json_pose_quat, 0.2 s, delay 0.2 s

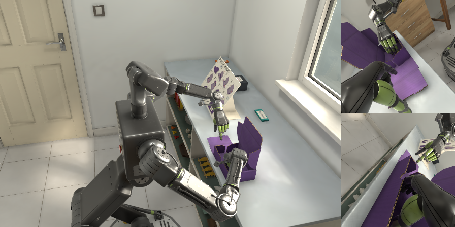R 484 -22 778, 24 0 -97, 4 100 1, 72, tips 14 3 125, 20 91 125, 4 90 125, -13 92 121, -27 94 108. L 518 240 804, -1 -16 -99, 4 99 -16, 62, tips 15 5 125, 15 -99 126, 6 -44 75, -10 -40 66, -21 -39 60. Base. Camera -123 -1035 1905, 22 80 -56, 97 -25 1
{"right": {"position": [0.484, -0.022, 0.778], "rotation": [0.120, 0.021, 0.993, 0.005], "gripper": 0.072, "thumb": [0.014, 0.003, 0.125], "index": [0.020, 0.091, 0.125], "middle": [0.004, 0.090, 0.125], "ring": [-0.013, 0.092, 0.121], "little": [-0.027, 0.094, 0.108]}, "left": {"position": [0.518, 0.240, 0.804], "rotation": [0.003, -0.021, -0.997, 0.081], "gripper": 0.062, "thumb": [0.015, 0.005, 0.125], "index": [0.015, -0.099, 0.126], "middle": [0.006, -0.044, 0.075], "ring": [-0.010, -0.040, 0.066], "little": [-0.021, -0.039, 0.060]}, "base": [0.000, 0.000, 0.000]}

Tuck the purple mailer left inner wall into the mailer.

{"right": {"position": [0.483, -0.024, 0.768], "rotation": [0.117, 0.022, 0.993, -0.005], "thumb": [0.015, 0.003, 0.124], "index": [0.021, 0.090, 0.125], "middle": [0.004, 0.091, 0.125], "ring": [-0.013, 0.093, 0.121], "little": [-0.027, 0.094, 0.107]}, "left": {"position": [0.517, 0.239, 0.797], "rotation": [0.005, -0.021, -0.996, 0.081], "gripper": 0.057, "thumb": [0.015, 0.003, 0.125], "index": [0.015, -0.094, 0.125], "middle": [0.006, -0.043, 0.075]}}
